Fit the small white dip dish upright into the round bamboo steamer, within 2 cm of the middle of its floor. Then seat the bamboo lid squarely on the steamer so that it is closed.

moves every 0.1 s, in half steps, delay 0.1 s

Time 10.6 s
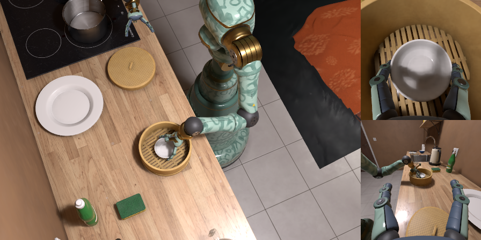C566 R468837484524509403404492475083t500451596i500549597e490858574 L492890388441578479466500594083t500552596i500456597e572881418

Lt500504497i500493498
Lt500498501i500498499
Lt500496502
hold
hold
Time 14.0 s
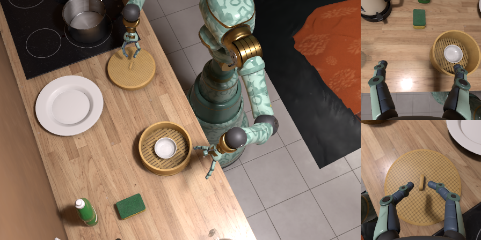C566 R456875482494577436400500510020t500484596i500515597e481853568 L523847360441578479466500594083t500554594i500446594e583857398

R500544488
R499544490498498499500
R501536491
R500526496
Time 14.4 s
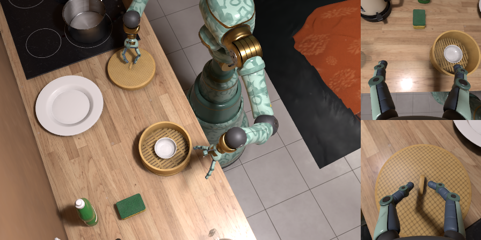C566 R456884480494576436400500509020t500484596i500515597e482857566 L523847360441578479466500594083t500554594i500446594e583857398

R501514498
hold
hold
Rt500504500i500495500
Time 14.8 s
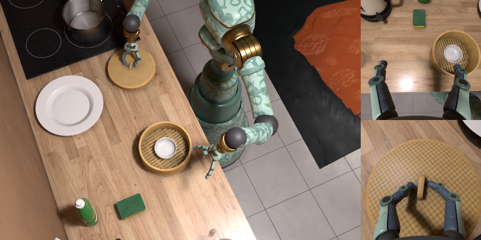C566 R456887479495576436400500508020t500484596i500515597e483859565 L523847360441578479466500594083t500554594i500446594e583857398

hold
Rt500504500i500495500
Rt500504500i500495500
Rt500504500i500495500
Rt500504500i500495500
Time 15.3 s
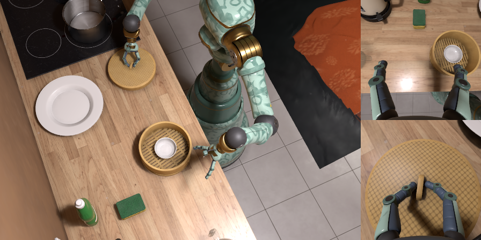C566 R456887479495576436400500508012t500488596i500511597e483859565 L523847360441578479466500594083t500554594i500446594e583857398

Rt500505500i500495500
Rt500499500i500495500
Ri500494500
Rt500505498i500493497
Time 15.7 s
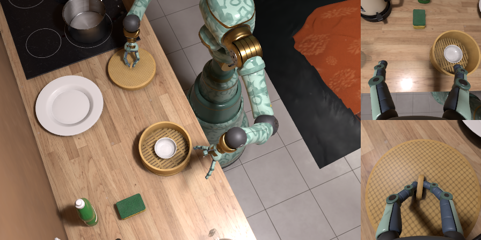C566 R456887479495576436400500508005t500491597i500507598e483859565 L523847360441578479466500594083t500554594i500446594e583857398

Rt500511496i500490495
Ri500492495
Rt500508497i500494497
Rt500505498i500494497
hold
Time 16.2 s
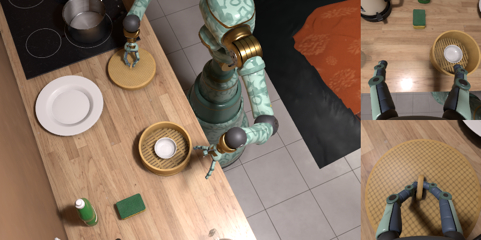C566 R456887479495576436400500508002t500493596i500505597e483859565 L523847360441578479466500594083t500554594i500446594e583857398

hold
R503484495
R505466487
R512444475
R518430462
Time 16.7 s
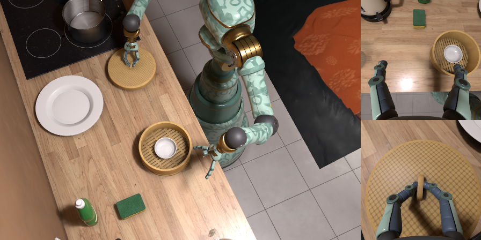C566 R456885478495576436400500508002t500493596i500506597e482859564 L523847360441578479466500594083t500554594i500446594e583857398

R524426447
R528428433
R533442420t500506497i500492496
R537458413t500507497i500491496
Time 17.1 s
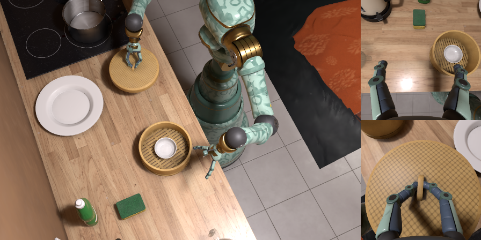C566 R460871468495576436400500508002t500493596i500506597e475857552 L523847360441578479466500594083t500554594i500446594e583857398

R540474408i500490495
R541488406t500507497i500489495
R541496403
R540500405502502501500
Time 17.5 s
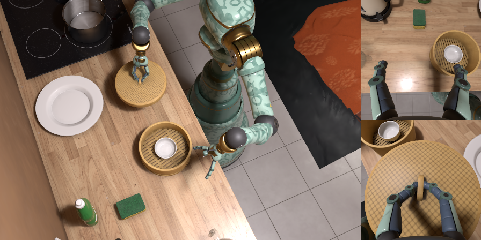C566 R469864446495576436400500508002t500493596i500506597e471857531 L523847360441578479466500594083t500554594i500446594e583857398

R541500406e513488403
R542502404e518484406
R541502403
R540500405
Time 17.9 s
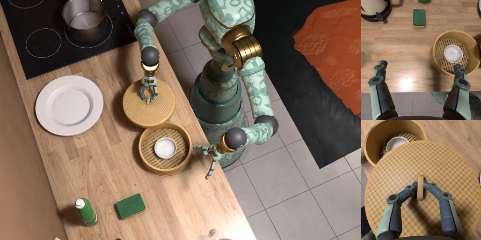C566 R477864424494577437400500509001t500493596i500505597e474855510 L523847360441578479466500594083t500554594i500446594e583857398

R541500406
R541500406
R538500411
R534500418499502502500
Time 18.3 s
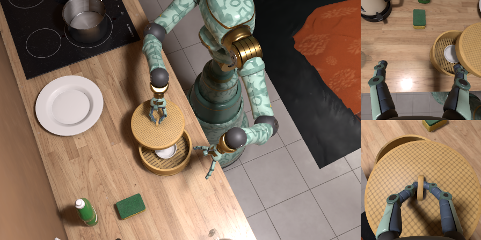C566 R486865403494577437400500509001t500493596i500505597e483851491 L523847360441578479466500594083t500554594i500446594e583857398

R530500437e541450443
R522498459500500500500e510424467
R506496485e496438484
R497496501e499474495
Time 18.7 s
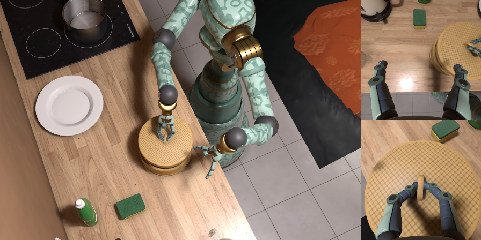C566 R492865389493577437400499510001t500493596i500505597e491840479 L523847360441578479466500594083t500554594i500446594e583857398

Re502496497
hold
hold
hold
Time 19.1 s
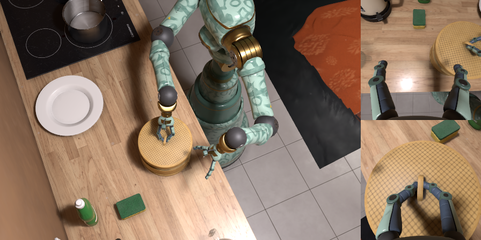C566 R492865388494577437400500510001t500493596i500505597e490837478 L523847360441578479466500594083t500554594i500446594e583857398

hold
R501498505
R500498507
hold
hold
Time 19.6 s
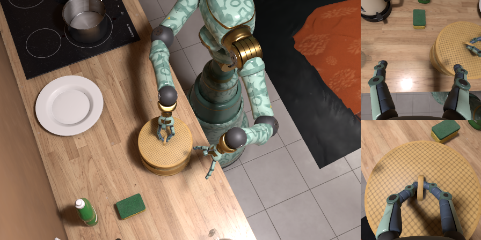C566 R492865388494577437400500510001t500493596i500505597e490837479 L523847360441578479466500594083t500554594i500446594e583857398

hold
R502508504
R503520502
R503520502
